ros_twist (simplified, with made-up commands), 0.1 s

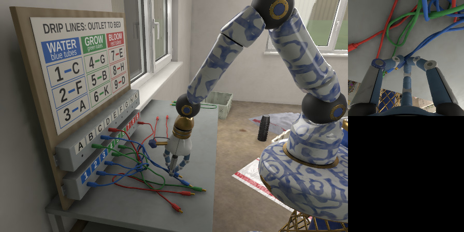R 498 -95 44, 17 -9 -98, -39 -92 2, 5, tips 0 -14 147, 6 7 145, -5 7 144. Base. Camera 608 530 529, -16 -90 -40, -98 18 0

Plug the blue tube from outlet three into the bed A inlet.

twist: {linear: {x: 0.000, y: 0.000, z: 0.000}, angular: {x: 0.00, y: 0.00, z: 0.00}}
gripper: {position: 0.000}
thumb: {thumb_x: 0.000, thumb_y: 0.000, thumb_z: 0.000}
index: {index_x: 0.000, index_y: 0.000, index_z: 0.000}
middle: {middle_x: 0.000, middle_y: 0.000, middle_z: 0.000}
cmd_vel: {linear: {x: 0.000, y: 0.000}, angular: {z: 0.00}}
